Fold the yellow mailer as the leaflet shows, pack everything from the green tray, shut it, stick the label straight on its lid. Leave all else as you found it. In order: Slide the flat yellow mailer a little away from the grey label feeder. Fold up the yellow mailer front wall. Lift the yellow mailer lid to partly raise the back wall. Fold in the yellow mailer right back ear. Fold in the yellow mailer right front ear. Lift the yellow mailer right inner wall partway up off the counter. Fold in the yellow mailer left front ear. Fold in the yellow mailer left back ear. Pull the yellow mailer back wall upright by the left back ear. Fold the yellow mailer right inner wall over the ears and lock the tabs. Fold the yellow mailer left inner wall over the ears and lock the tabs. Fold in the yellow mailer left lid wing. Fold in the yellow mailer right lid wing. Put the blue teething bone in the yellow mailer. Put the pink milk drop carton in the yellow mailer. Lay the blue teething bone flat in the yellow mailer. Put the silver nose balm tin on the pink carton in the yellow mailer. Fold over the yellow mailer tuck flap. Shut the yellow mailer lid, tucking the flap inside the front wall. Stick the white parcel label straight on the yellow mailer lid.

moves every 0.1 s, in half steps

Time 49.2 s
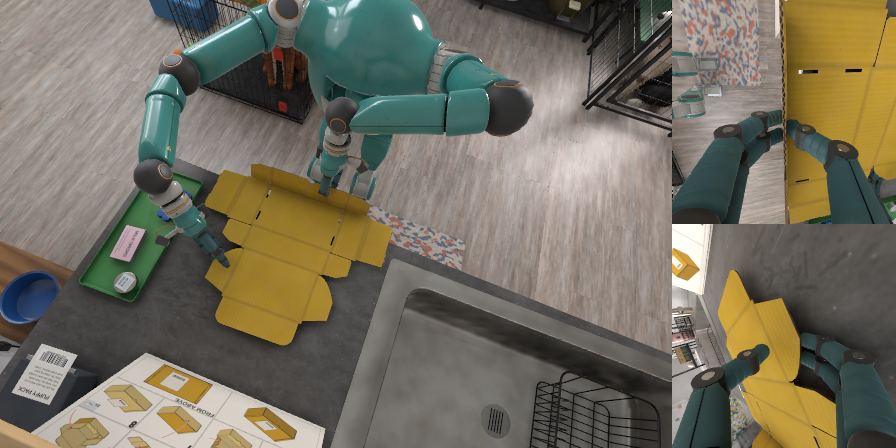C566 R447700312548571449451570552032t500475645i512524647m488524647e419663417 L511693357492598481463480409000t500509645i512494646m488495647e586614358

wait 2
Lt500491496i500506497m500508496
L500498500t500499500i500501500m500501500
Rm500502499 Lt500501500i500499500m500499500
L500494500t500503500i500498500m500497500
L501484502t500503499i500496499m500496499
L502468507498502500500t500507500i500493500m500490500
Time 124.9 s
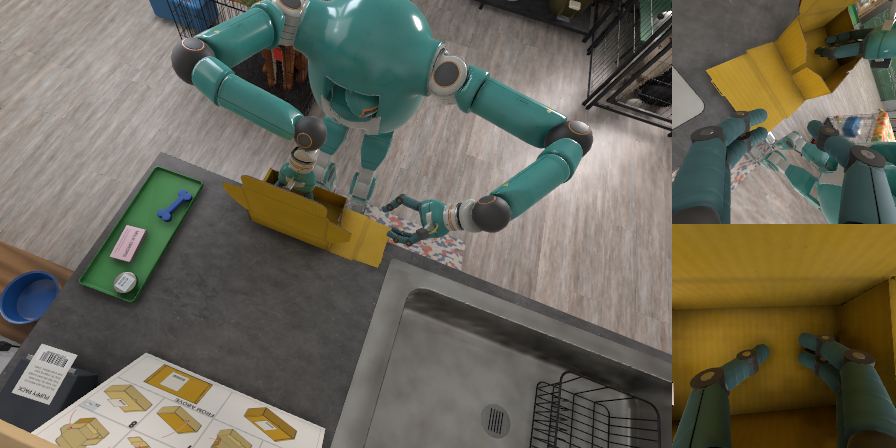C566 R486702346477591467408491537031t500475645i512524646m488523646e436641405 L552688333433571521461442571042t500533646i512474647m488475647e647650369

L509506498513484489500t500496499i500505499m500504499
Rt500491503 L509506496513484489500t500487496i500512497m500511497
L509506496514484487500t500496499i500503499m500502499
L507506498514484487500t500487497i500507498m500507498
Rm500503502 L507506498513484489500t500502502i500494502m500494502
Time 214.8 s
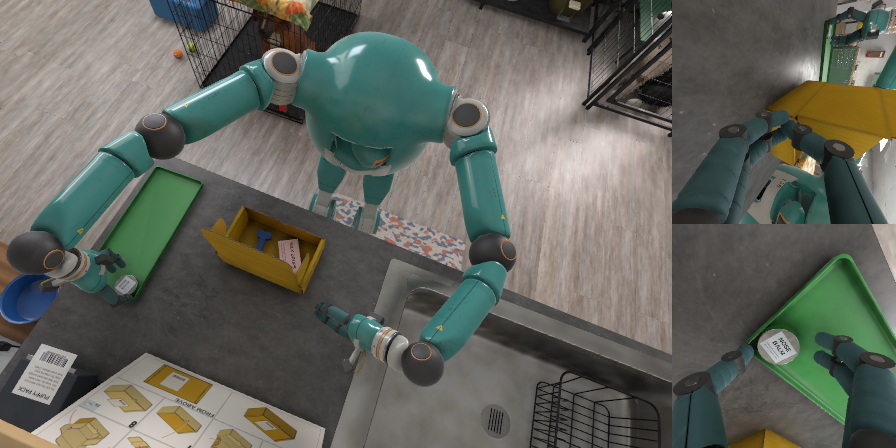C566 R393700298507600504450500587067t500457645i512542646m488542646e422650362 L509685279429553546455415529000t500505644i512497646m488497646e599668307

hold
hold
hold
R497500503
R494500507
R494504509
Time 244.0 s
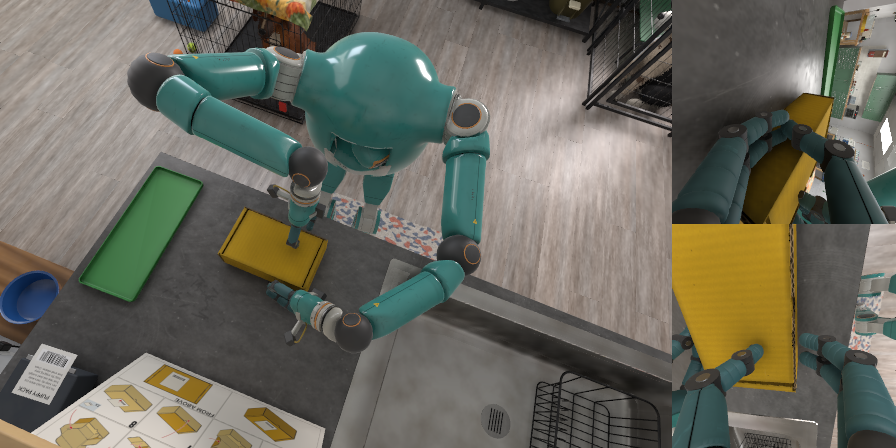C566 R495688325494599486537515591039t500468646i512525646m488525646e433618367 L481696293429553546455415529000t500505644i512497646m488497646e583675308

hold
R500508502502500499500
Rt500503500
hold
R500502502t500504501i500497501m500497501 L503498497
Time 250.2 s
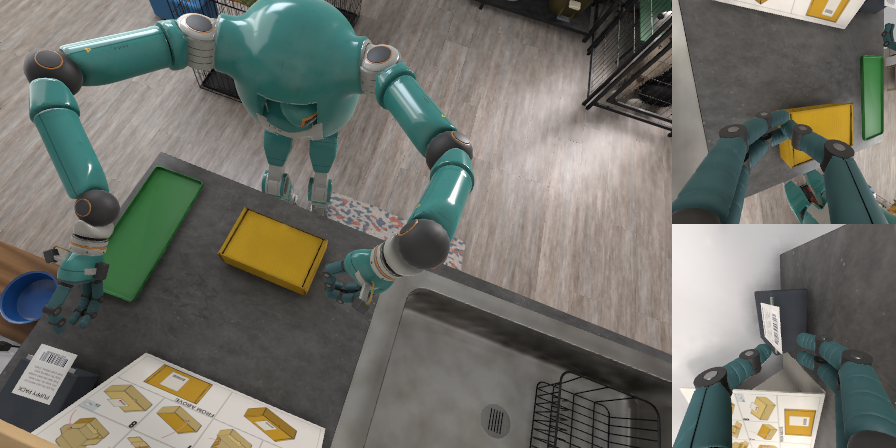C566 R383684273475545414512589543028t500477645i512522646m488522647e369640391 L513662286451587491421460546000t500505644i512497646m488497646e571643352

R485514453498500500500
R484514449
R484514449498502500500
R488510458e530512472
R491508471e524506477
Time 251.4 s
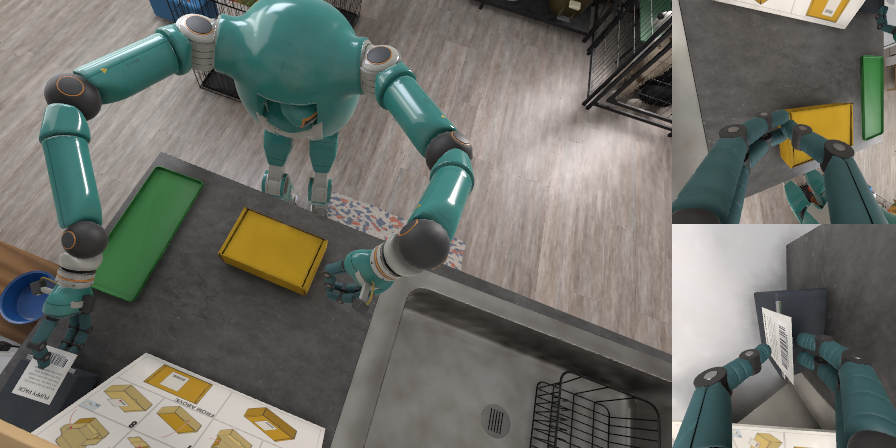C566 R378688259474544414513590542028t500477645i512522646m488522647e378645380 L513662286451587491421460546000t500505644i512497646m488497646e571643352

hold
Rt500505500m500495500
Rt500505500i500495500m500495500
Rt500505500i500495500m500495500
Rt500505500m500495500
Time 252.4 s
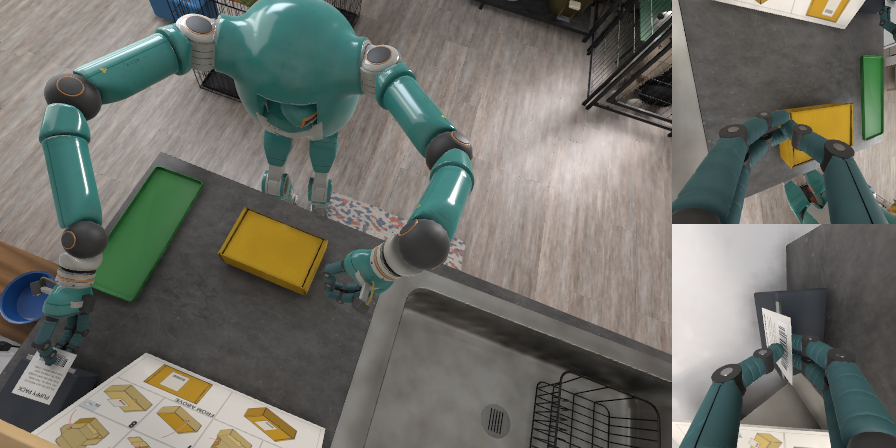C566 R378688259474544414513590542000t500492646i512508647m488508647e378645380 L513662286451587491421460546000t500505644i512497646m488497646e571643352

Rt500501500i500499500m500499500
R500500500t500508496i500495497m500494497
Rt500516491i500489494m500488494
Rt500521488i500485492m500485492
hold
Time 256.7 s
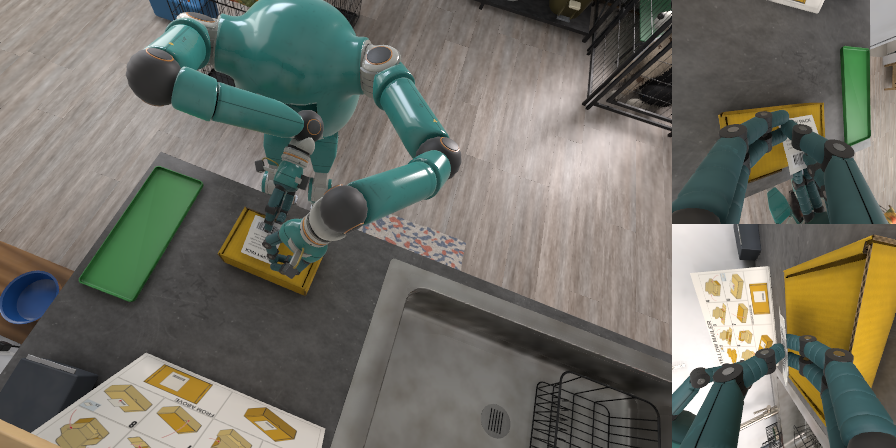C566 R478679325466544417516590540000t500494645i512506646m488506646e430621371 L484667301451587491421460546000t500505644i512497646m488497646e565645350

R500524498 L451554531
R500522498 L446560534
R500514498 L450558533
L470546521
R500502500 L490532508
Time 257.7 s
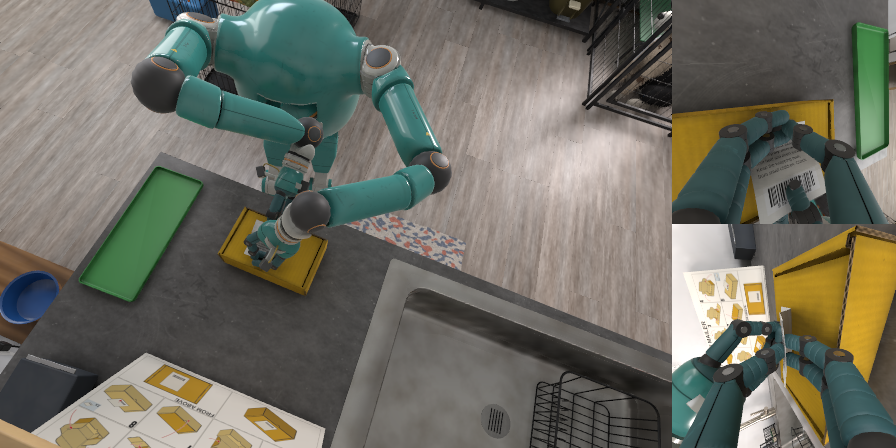C566 R478683324466544417516590540000t500494645i512506646m488506646e431623370 L473686309451587491421460546000t500506645i512497646m488502644e564655348

L501530496m500497502
Lt500497499m500495503
Lt500497499m500493504
Lt500494498i500504499m500495503
hold
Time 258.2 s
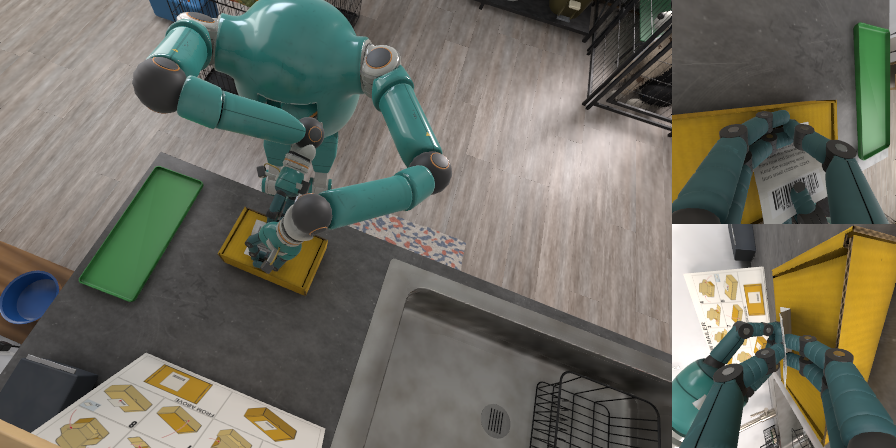C566 R478683325466544417516590540000t500494645i512506646m488506646e431624370 L473687308450586491421459546000t500508645i512498646m488505642e564655348

R500498498t500514492i500490496m500488494
R500496500t500505498i500497499m500496498 Lt500493498i500501499m500496503
Rt500499500i500501500m500501500 Lt500492497i500502498
R502496500t500498500i500502500m500502500 Lm500497503
R501496502t500497500i500503500m500503500 Lt500491496i500503498m500498502
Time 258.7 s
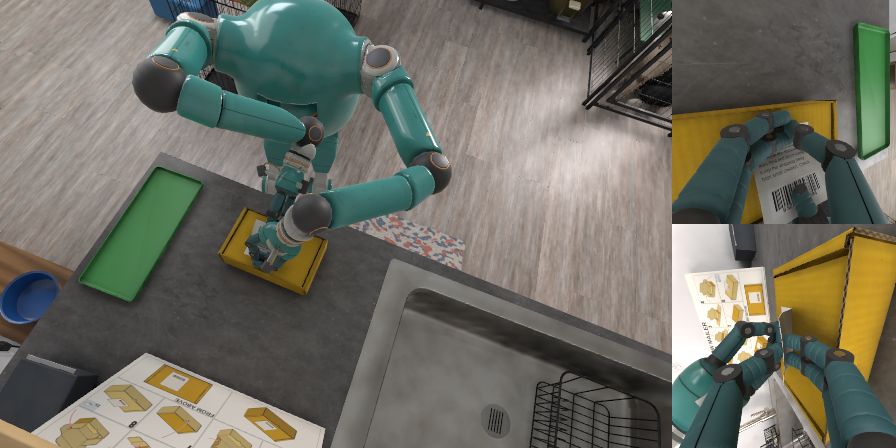C566 R478683325465544417517590540000t500492645i512508646m488509647e431623370 L473687308450586491421459546000t500507645i512499645m488504642e564655348

Rt500496500i500504500m500503500 Lt500494498i500503500m500496503
R501496502t500493500i500507499m500505499
R503496505i500507499m500505499
R505498512i500505499m500504499 Lt500493498i500501499
R508500518t500498500i500503499e515486508 Lt500492497i500502498
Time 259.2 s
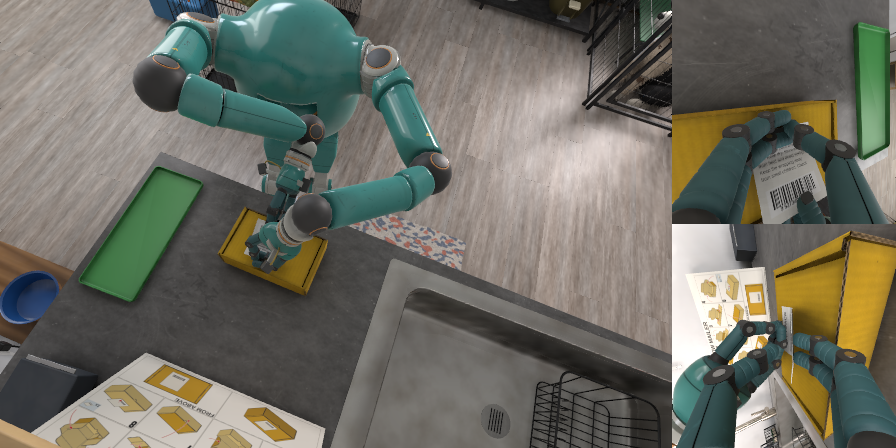C566 R478682326465543417516590540016t500485645i512518647m488518647e432623370 L473687308450586491421459546000t500508645i512499646m488504642e564655348

R511498523i500500499e520480511 Lt500491497i500503498m500497503
R514498535i500499498m500498499e527474515 Lt500491496m500498502
R513494545504500499500m500497499e523474516 Lt500490496i500504498m500498502
R498474557509500498500i500498498m500496499 L501520502t500489495i500505497m500498501
R474456568516500494500i500498499m500498500 L503518511m500500501
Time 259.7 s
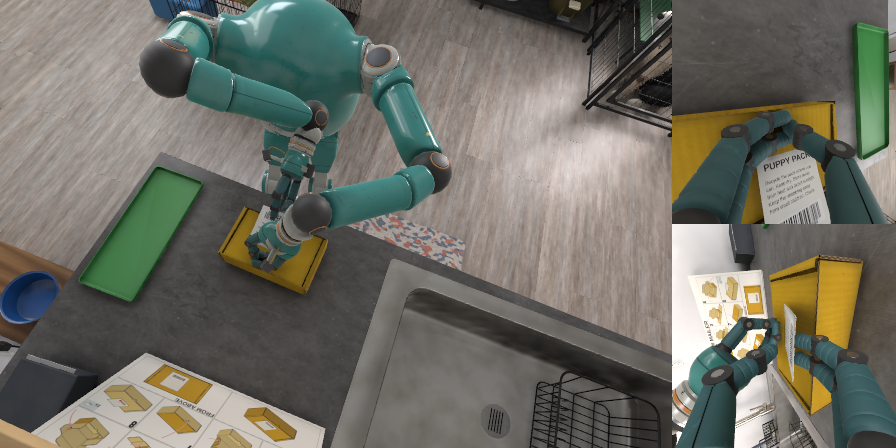C566 R480679336466546418517589543015t500484645i512517646m488516646e435616374 L473687309450586491421459546000t500507645i512499645m488504642e564655348

R442448566525500490500 L508516525500500498500t500488495i500506497
R419452558532500488500 L514516535t500488494m500501500
R408456553535500486500i500499501e359472543 L515516537t500487494i500507497m500502500
R407458549534500488500 L515516537t500486493i500508496m500502499
R426464541527500490500i500499501 L516516535m500503499
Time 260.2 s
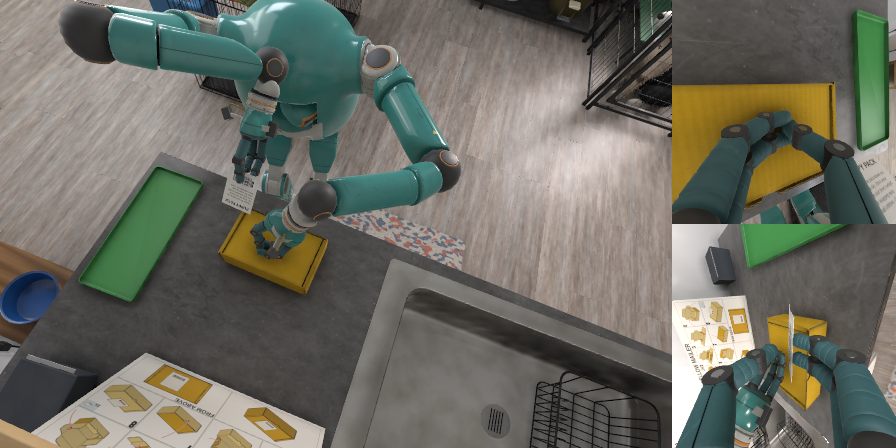C566 R460667352474569433526572565014t500484645i512516646m488515646e404608384 L475687316450586490421459546000t500506645i512500645m488504642e570655350

R447476530520502493500 L516512535t500486493
R472488513511502497500 L514496533t500485492i500509495m500504498
R491496504 L516476525
L532446506m500506497
L554428489t500485492i500510495m500507497
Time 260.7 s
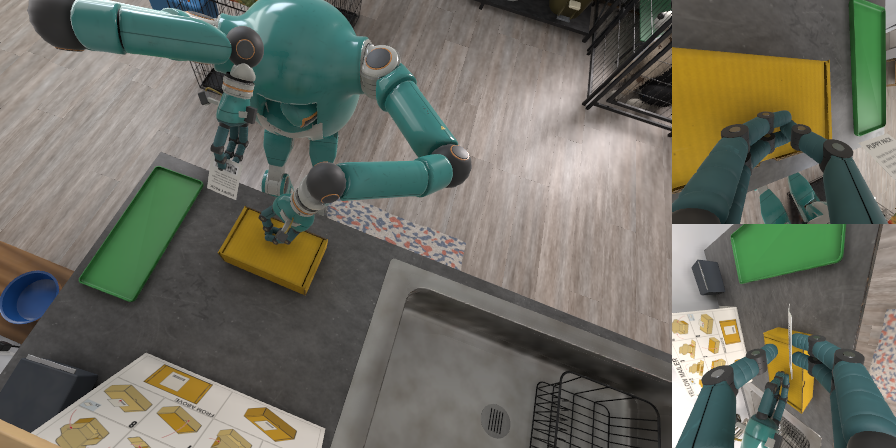C566 R453664357476576440528565571014t500484645i512515646m488515646e393608389 L480682322451587491421460545000t500504644i512500645m488502644e576652353

L582432471t500484491m500508496e541468525
L603444462e550472531
L612448458t500485491m500508496
L612450458
L612450458t500490494i500507496m500504498
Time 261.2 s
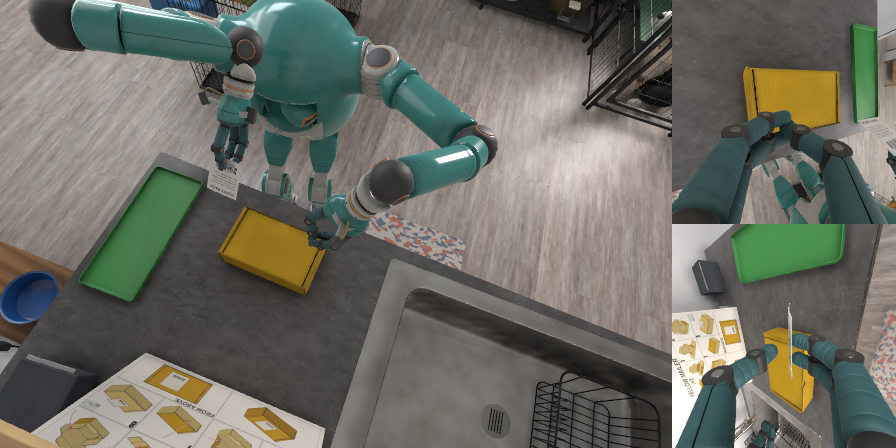C566 R453664357476576440528565571014t500484645i512515646m488515646e394608389 L507665313450586491421459546000t500504644i512500645m488502644e588646361

Ri500501500 L607452461t500495497i500503498m500501500
L588462469t500500499i500498501m500496502
L564472477t500501500m500495502
L532486488
Lt500500499
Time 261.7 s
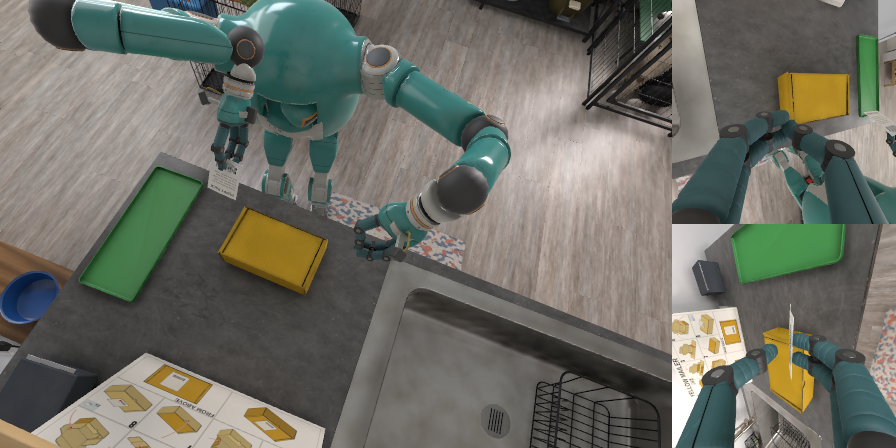C566 R453664357476576440528565571014t500484645i512516646m488515646e394608389 L528656306450586491421459546000t500506645i512498646m488499644e592643364

hold
hold
hold
hold
Ri500500501 Lm500497501
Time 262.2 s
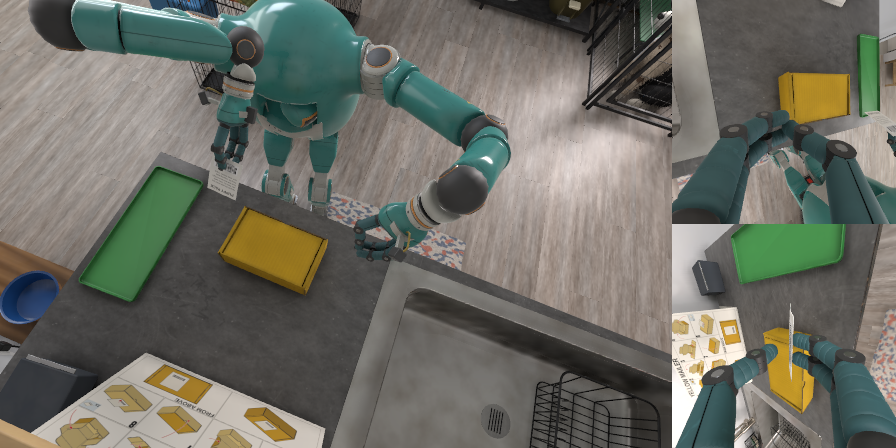C566 R453664357476576440528565571014t500484645i512516647m488515646e394608389 L528656306451587491421459546000t500506644i512498646m488498645e592643364

hold
Ri500499500
hold
hold
hold
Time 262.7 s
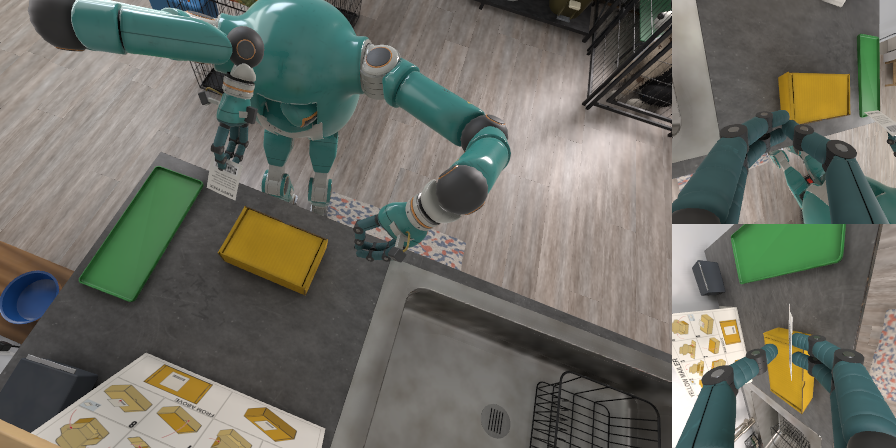C566 R453664357476576440528565571014t500484645i512515647m488515646e394608389 L528656306451587491421459546000t500506644i512498646m488496646e592643364

Lm500501500
hold
Rt500504501i500494500m500496501 L496502499
L480504497t500499500i500501500
R501500494t500504500m500496500 L462508494
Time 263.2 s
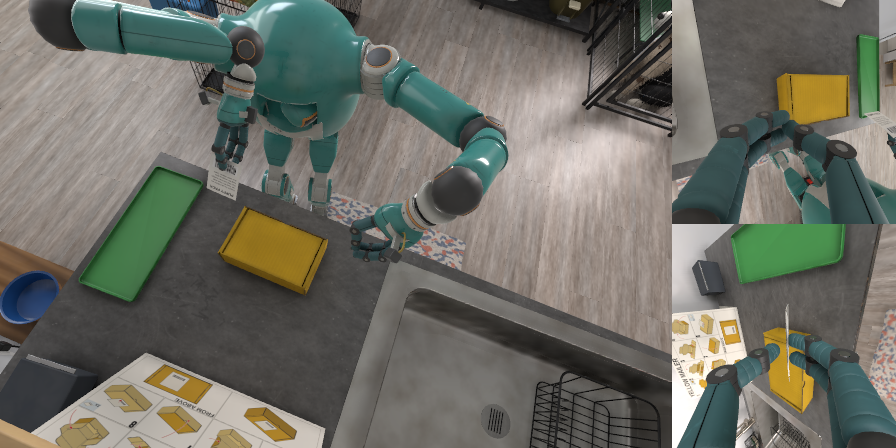C566 R453664357476576440528565571007t500487646i512511647m488513647e394608389 L525657305451587491421459546000t500507644i512498646m488497646e591643363

R508502475494500500500t500506500i500494500m500494500 L444510492
R517502451486500505500t500506500i500494500m500494500 L432512491m500501500
R527504426480498507500t500505500m500495500e539506475 L426514491
R535506412475498508500t500501499i500499499m500499499e549508469 L426514491500500500500e457496475
R544510410473498508500t500504497i500497498m500497498 L428514490m500501500
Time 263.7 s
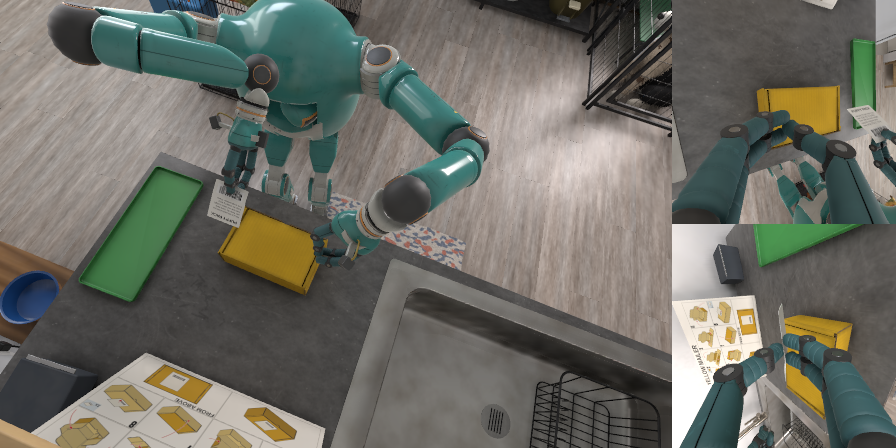C566 R460664339472564429524577560000t500492646i512507647m488508647e401610384 L506660303451587491421460546000t500507644i512498646m488497646e581644357

R552518418475498508500t500507496i500494497m500495497 L426512489
R565538438482498506500t500509496m500494497 L426516489m500502500
R572548461487498503500t500508497 L430512490
R563544479491498502500 L444510494
R546532491t500507497i500494497m500495498e553516487 L462508496
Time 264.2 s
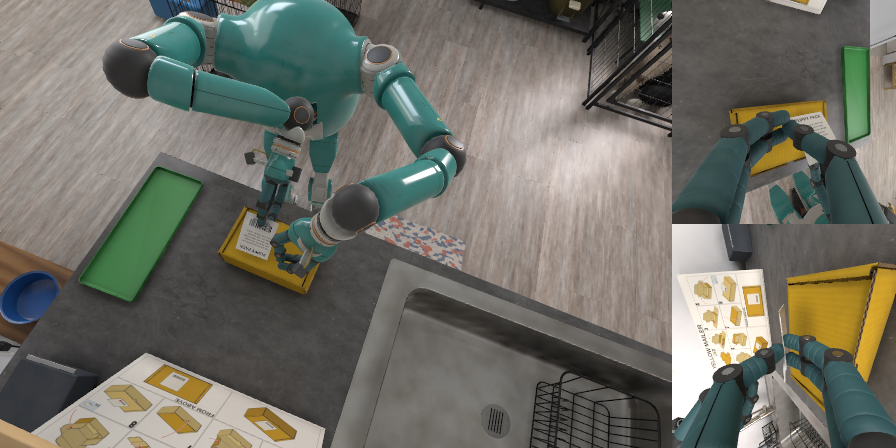C566 R476674326470553421520585549000t500493645i512506647m488507646e421617373 L488664301451587492421460546000t500507644i512498646m488498646e568644351

R524518496498500500500 L482504499m500501499
L494500500t500498499
hold
L500500500
L500504502t500498500
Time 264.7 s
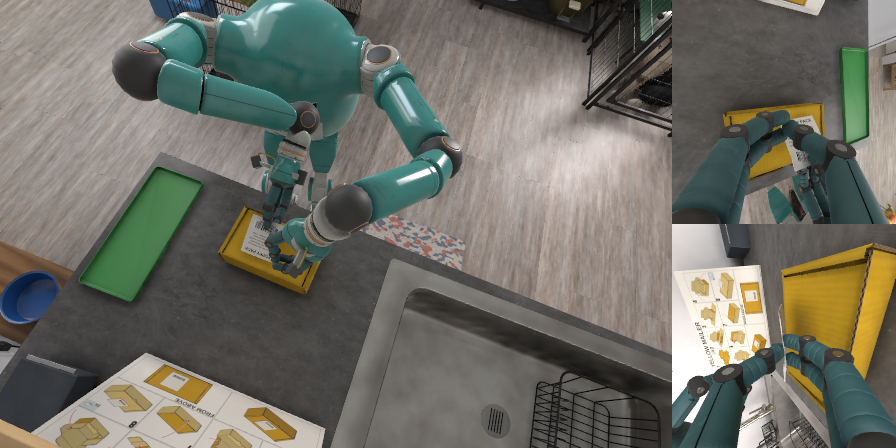C566 R477676326470553421520585549000t500493645i512506646m488507646e425618373 L487664301451587491421460546000t500507644i512498646m488497646e566644350

R500506498 L492510506
R503514497 L481520512
R503520495501502502500 L469532517i500501499
R505522495 L464538522
R505518497504500499500 L463540524
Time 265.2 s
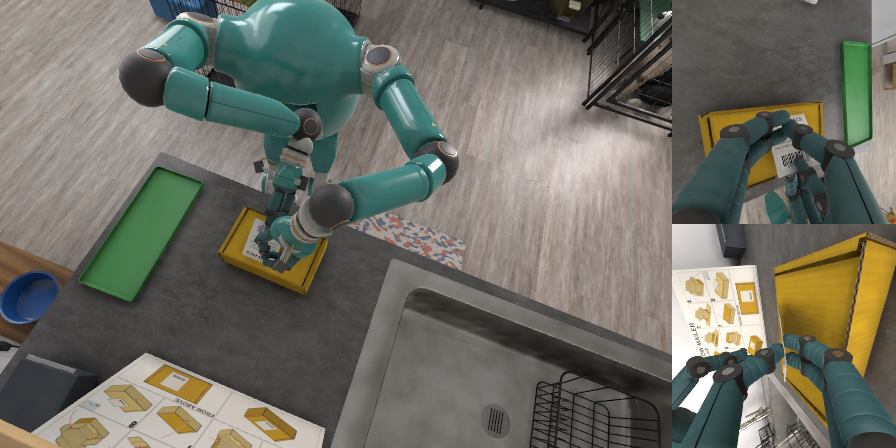C566 R478680325469554421520584550000t500493645i512506646m488507646e427621371 L480671305451587491421460546000t500506645i512498646m488497646e565647350

R502512499507500496500 L461540523
R500512500510500494500 L461540525
R500512502511500497500 L465538522
R500510502509500498500 L480532513
R500506500505500497500 L494528507
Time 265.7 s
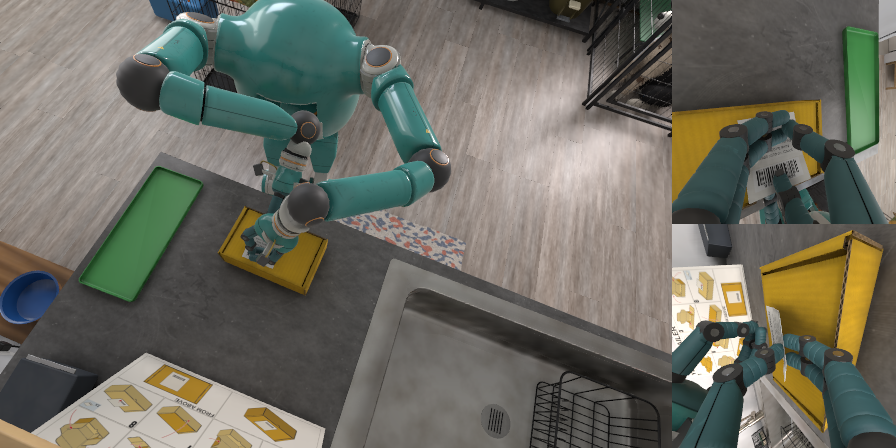C566 R478683325471561426523579556000t500493645i512506646m488507646e425623370 L472681310451587491421460546000t500506645i512498646m488497646e563652348

L501526502
L501526502
L502526500
L501524496
L501522496
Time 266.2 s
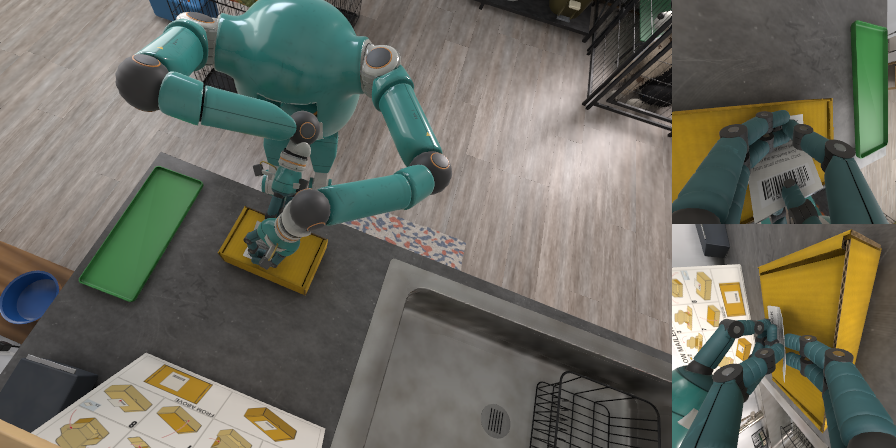C566 R478683325471561426523579557000t500493645i512507646m488507646e425623370 L472686310451586491421459546000t500507645i512498646m488501644e564655348

R502500500 L499522498t500498499
L498522500
Lt500498499m500496503
hold
hold
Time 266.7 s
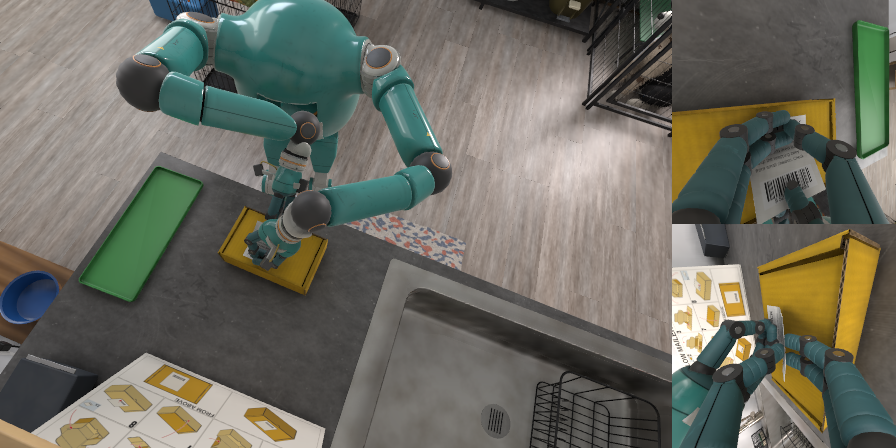C566 R479683325471561426523579557000t500493645i512507646m488507646e425623370 L473687310451586491421459545000t500508645i512498646m488503642e565655348

hold
R500498500t500505498i500495498m500497499 Lt500498499m500494504
R500496500t500501500i500498500m500499500
Rt500499500i500501500m500501500
R501496502t500498500i500502500m500502500
R501496504t500497499i500504499m500503499 Lt500498499m500493504
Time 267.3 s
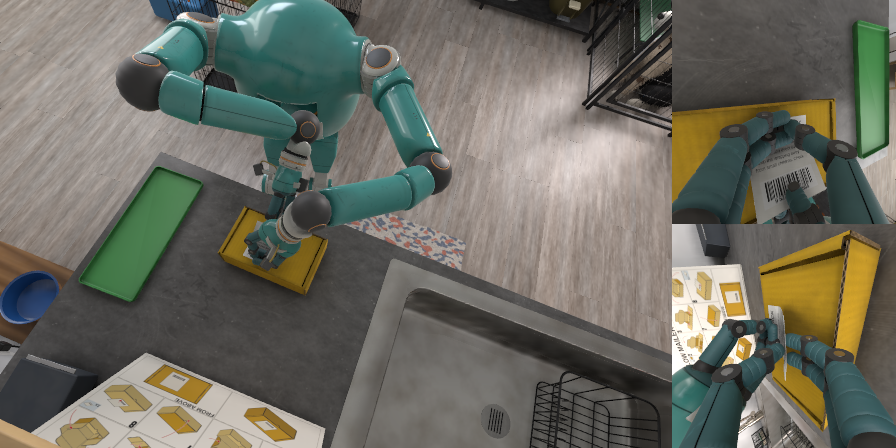C566 R479683325471561426523579557000t500492645i512509648m488509647e425623370 L473687310451586491421459545000t500509645i512498646m488503642e565655348

R502498507t500495500i500505499m500504500
R504498509t500493500i500506499m500507500
R504496509i500506499m500506500 Lt500498499m500492504
R506496510i500504498m500505499
R504498509m500502500 Lt500498499
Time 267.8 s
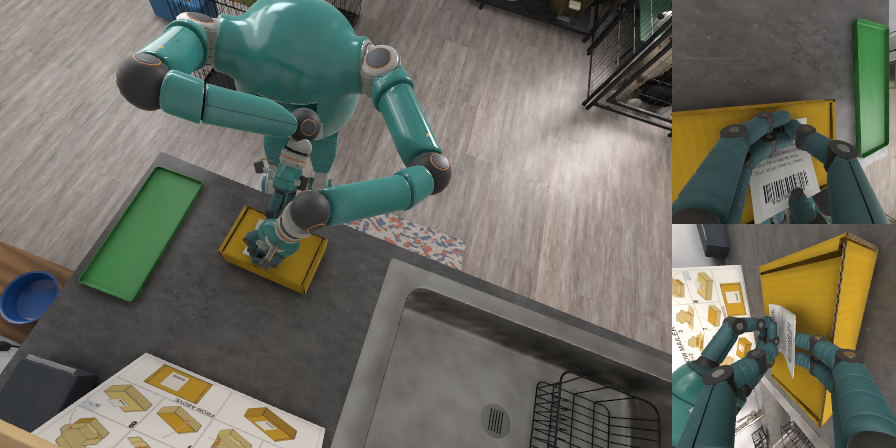C566 R479683327471561426523579556016t500485645i512518648m488518646e425622371 L472687310451587492421459546000t500509645i512499645m488504641e564656348

Lt500496498m500493504
Ri500499498m500498500 Lt500492497i500503499m500495503
Ri500498498 Lt500491496i500504498m500496503
Ri500497498m500498500 Lt500491497
Lt500491497m500497503
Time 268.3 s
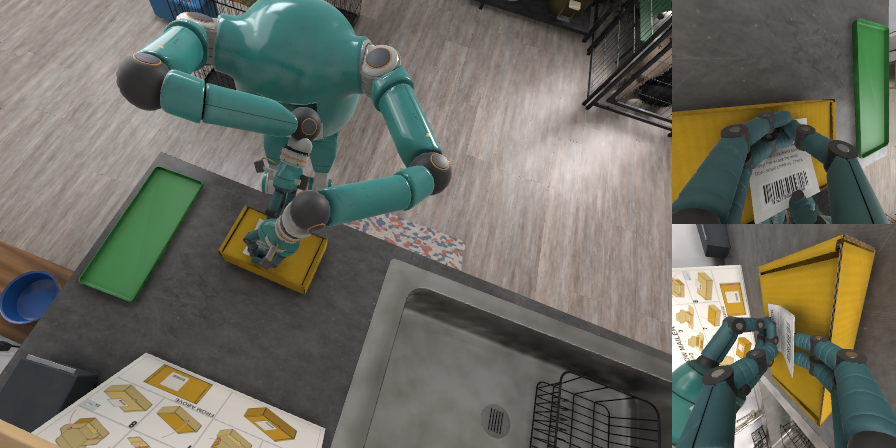C566 R479682327471561426523579556016t500484645i512517647m488517647e425622371 L472687310450586492421459546000t500508645i512500645m488504641e565656348

R503498503 L499518496
Rm500499500 L500522494t500491497
R500502500i500499501m500499500 L501524494
R500502500m500499500 L502528492
R500502502i500500501m500499500 Lt500490497m500498503
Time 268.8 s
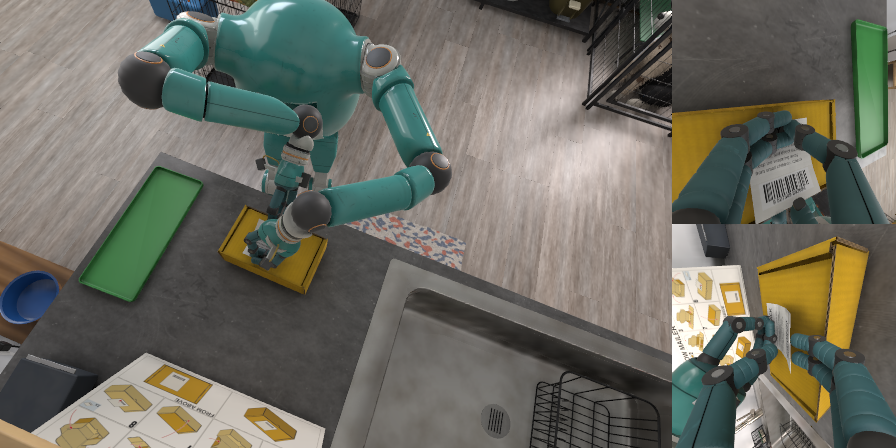C566 R480682329471561426523579556014t500484645i512515646m488516647e426622371 L472687310450586491421458546000t500509645i512500645m488505641e565656348

R501502502
Lt500489496
R500502500
R500502500
R502502500
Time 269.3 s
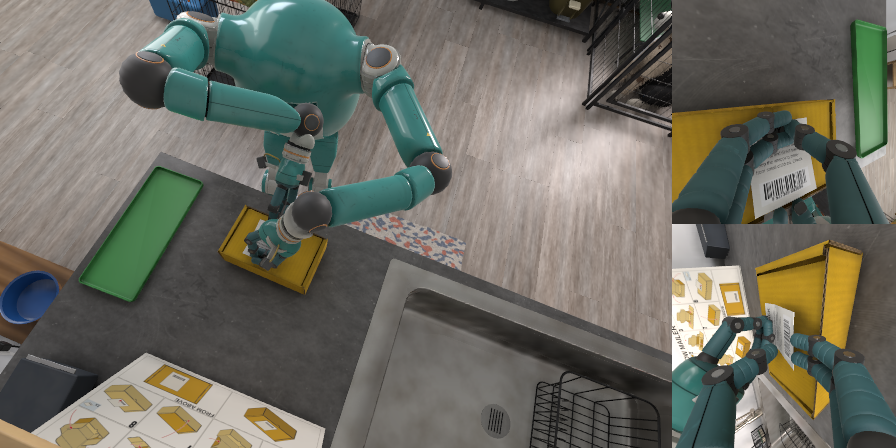C566 R480682330471561426523579556014t500484645i512515646m488515647e426622371 L472687310449586492422458546000t500509646i512500645m488505642e565656348

hold
R499502498
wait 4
R500504494
hold
hold
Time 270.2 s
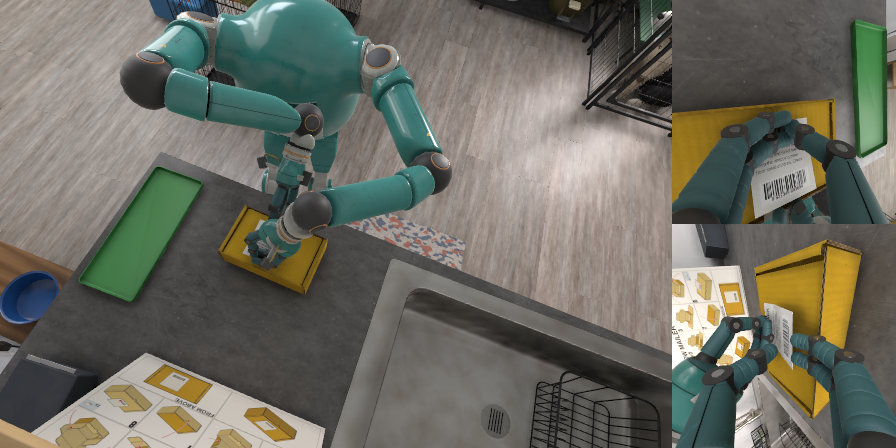C566 R480683330471561426523579556014t500484645i512515646m488515647e427622370 L472687310449586492422458546000t500509646i512500645m488505642e565656348

R499502496
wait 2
R504492517502500500500
R506482541e507476512 L500528494
R482470555507500498500 L500522500e502498500
R448460559512502495500 L502516509
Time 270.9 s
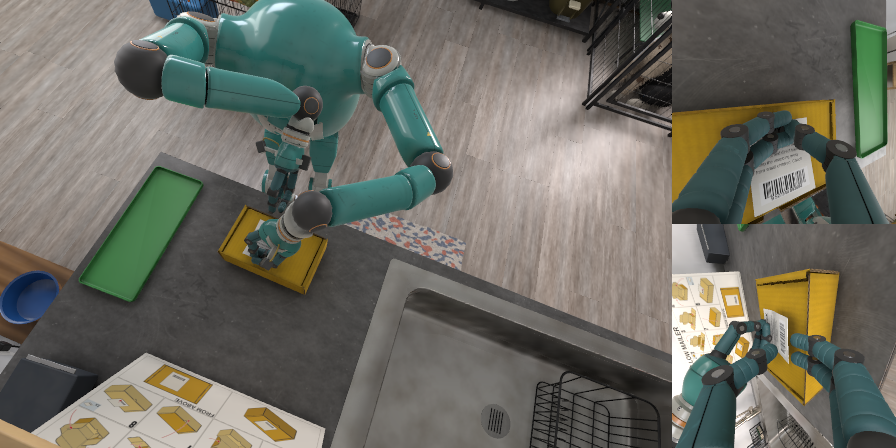C566 R478678339472564428524577559014t500484645i512515646m488515647e426618373 L472687310450586491421458546000t500508646i512500645m488505642e565655348

R427456558516502494500 L504516516501502496500m500497502
R422458556516502496500 L507514522
R420458554516502496500 L510514525
R423460553516502496500 L511514523
R435468543513500497500e425484545 L508514518
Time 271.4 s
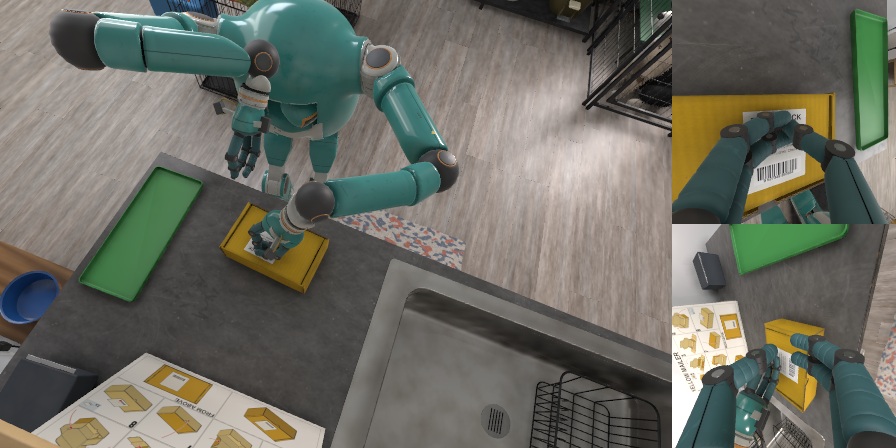C566 R458666355475574438529567569014t500484645i512515646m488515647e401612382 L474687315450586491421459546000t500507645i512499645m488504642e568655349

R455478530511500499500 L507516514
R478488515 L506514510500500498500
hold
hold
L502514500
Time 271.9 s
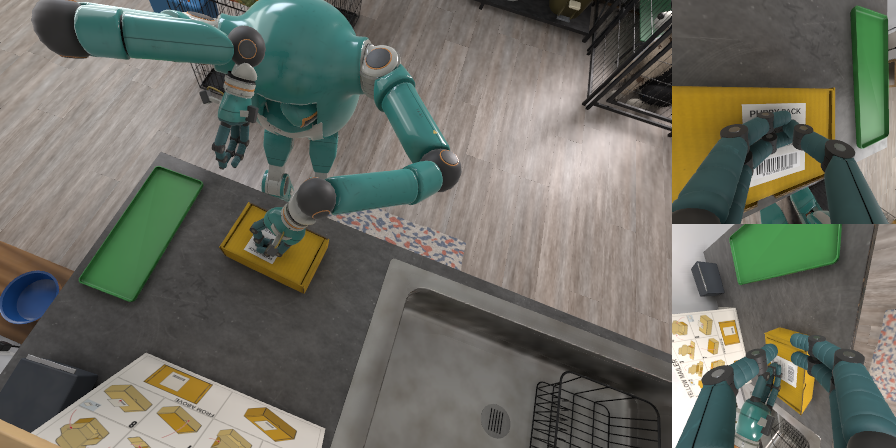C566 R453664358475576440529565571014t500484645i512515646m488515647e394610387 L475687316450586491421459546000t500507645i512499645m488504642e570655350

hold
hold
R500500500
R502500500
R502500500
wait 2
L504514507
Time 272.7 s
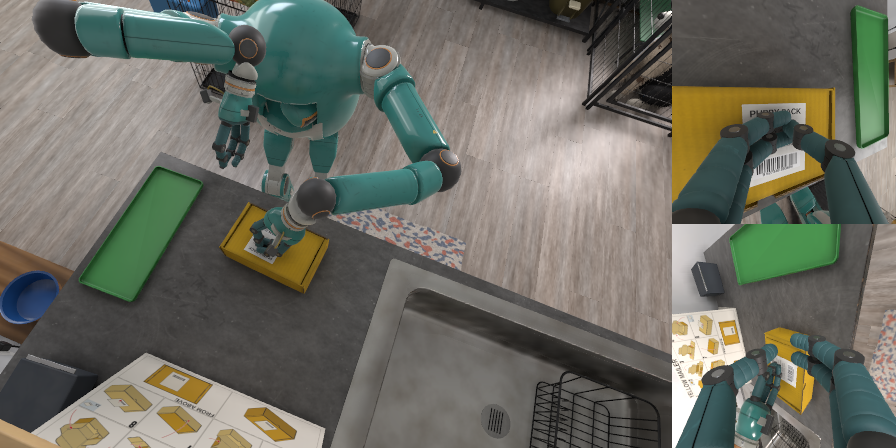C566 R454664358475576440529565571014t500484645i512515646m488515647e394610387 L475687316450586491421459546000t500507645i512499645m488504642e570655350

L507514512500502498500
R500500500 L510516519
L513516522500504498500
L514516524
L512516526
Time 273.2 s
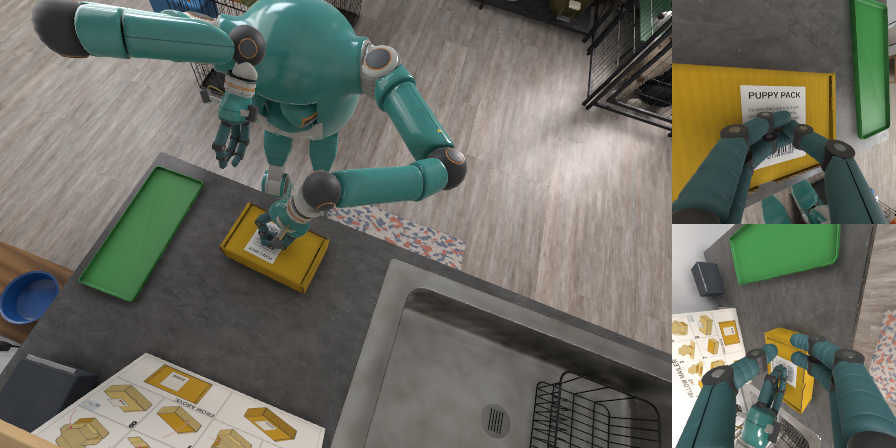C566 R454664358475576440529564571014t500484645i512515646m488515647e394610387 L477687321450586492422459548000t500507645i512499645m488504642e573655351

L512516526502504499500
L513516524
L511516521
L508516517501502496500
L506514510
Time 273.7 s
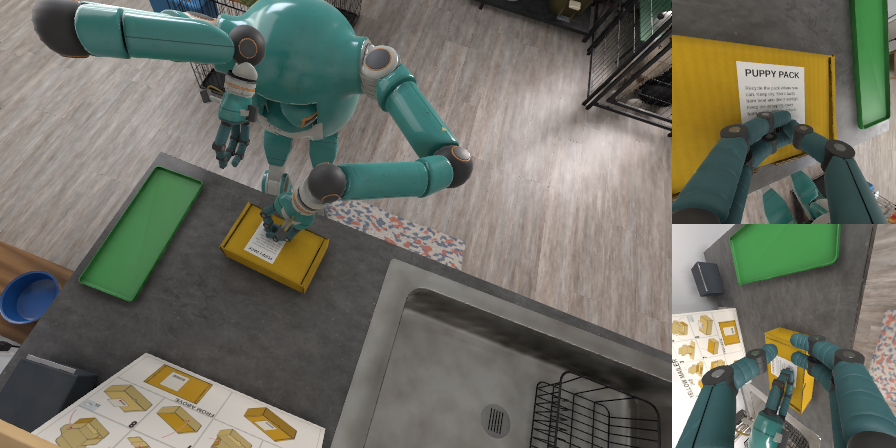C566 R454664358475576440529564571014t500484645i512515646m488515647e394610387 L479688326450586493423459549000t500507645i512499645m488504642e577655353

L503510505
L503492505
L505468503
L527442490t500492496
L555430477t500493497i500503499m500501500
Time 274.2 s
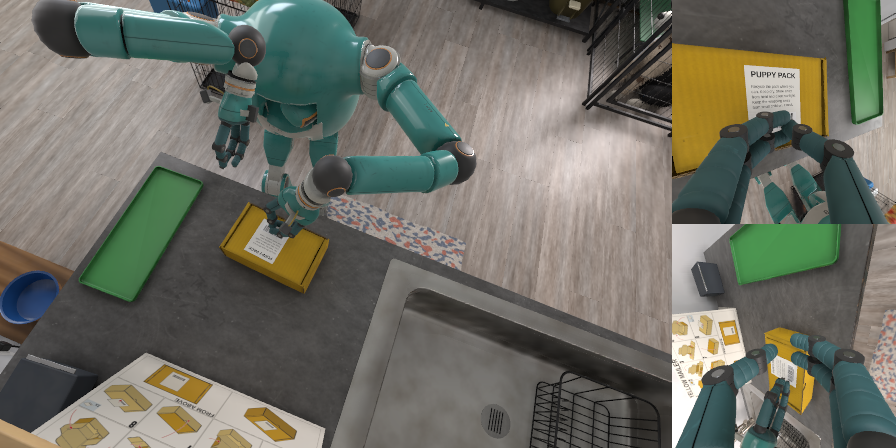C566 R454664358475576441529564571014t500484645i512515646m488515647e394610387 L482681326451587494423460549000t500506645i512499645m488501644e577652353

L584436463
L600446455
L607450451t500494497m500501500e547482533
L607452451i500503499m500500501e536478528
L605452450t500498499i500499500m500497501e527480523
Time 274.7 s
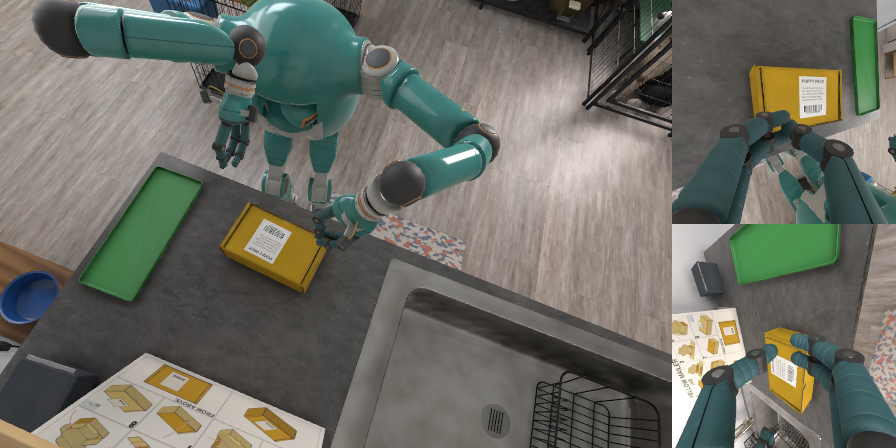C566 R454664358475576440529565571014t500484645i512515646m488515647e394610387 L511664313451587494423460549000t500506645i512498646m488501645e589646361

L601452453t500499499m500496501
L582462463
L558474474i500501500m500498501
L531486485t500498499i500502500
hold
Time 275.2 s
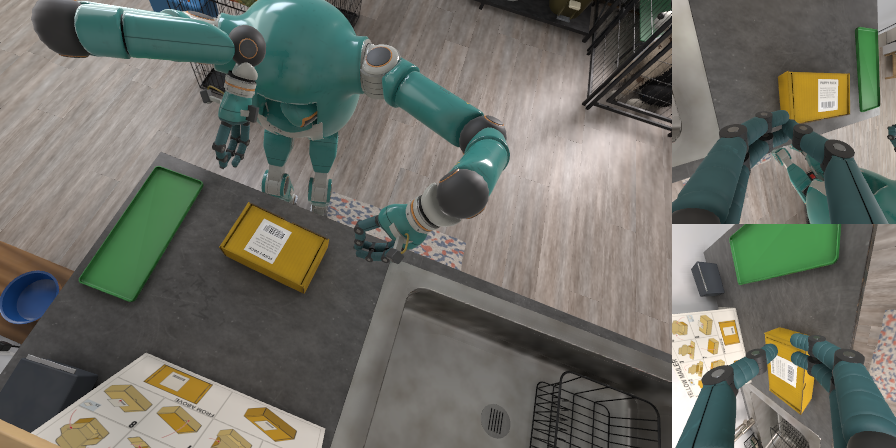C566 R454664358475576440529564571014t500484645i512515646m488515647e394610387 L528656306450587494423459549000t500506645i512497646m488500644e591643363

L500500500
Lm500498501
Lm500497501
hold
R500496502t500491500i500509500m500509500 L502498500t500502499i500498500m500494502
R497490505t500482500i500517500m500517500 L504492501t500515501i500484502m500481504
R496484509t500478500i500522500m500522500 L508482502t500524501i500471501m500471503
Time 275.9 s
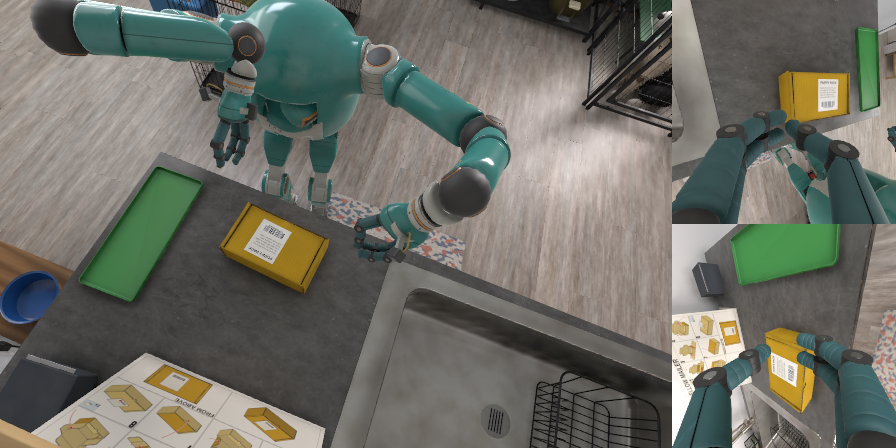C566 R453663359475577441529564571035t500473645i512525646m488525647e394610388 L528655306451587494423460549007t500514646i512491647m488489647e591642364

R495478511m500516500 L511476505t500531500i500468500m500469501
R495476511 L513478505t500522499i500477499m500477499
R498480510 L512482503t500512499i500487499
R498488508 L506488501
hold
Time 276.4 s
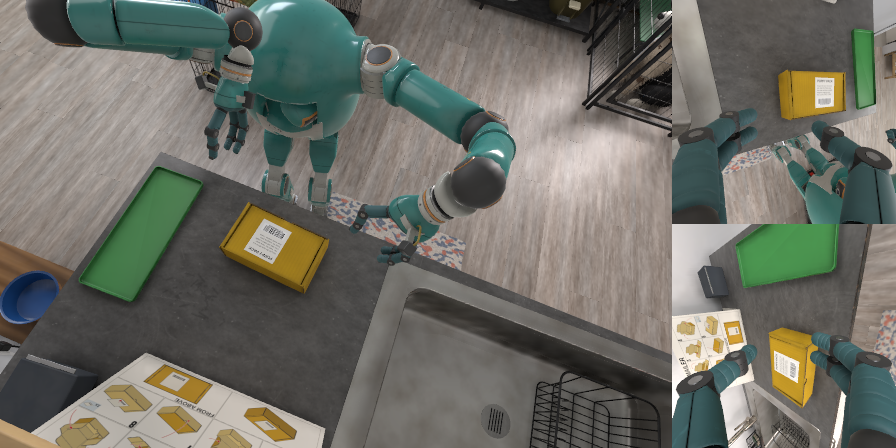C566 R452658361475576441529564571060t500461645i512538646m488537647e393607390 L531650307451587494423460549061t500540645i512462647m488462647e591640364

L500500500t500499500
hold
Lm500501500
hold
hold
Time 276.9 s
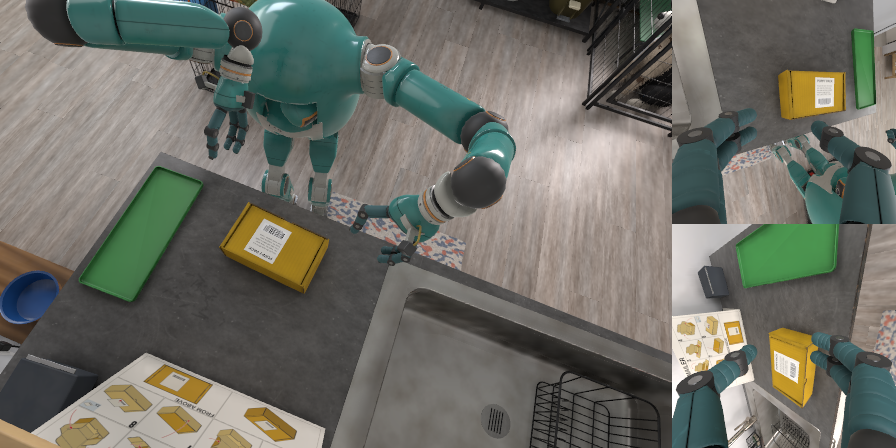C566 R452658361475576441529564571060t500461645i512538646m488537647e393607390 L531650307451587494423460549060t500539645i512462647m488462647e591640364

hold
hold
hold
hold
hold
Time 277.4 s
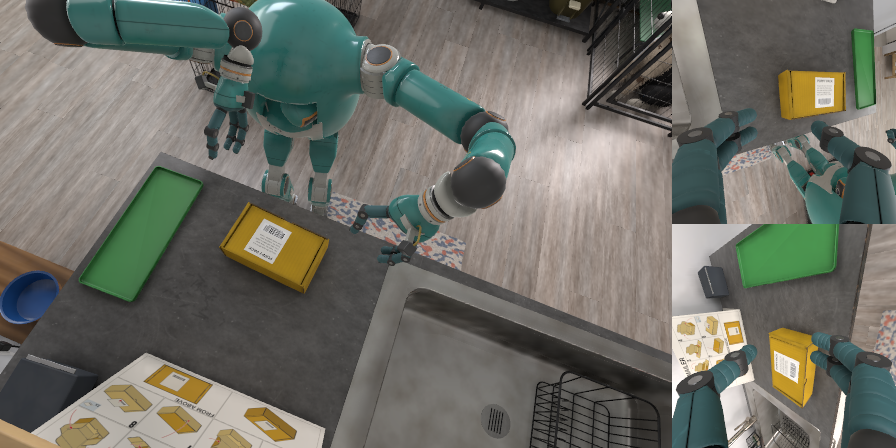C566 R452658361475576441529564571060t500461645i512538646m488537647e393607390 L531650307451587494423460549060t500539645i512462647m488462647e591640364

done
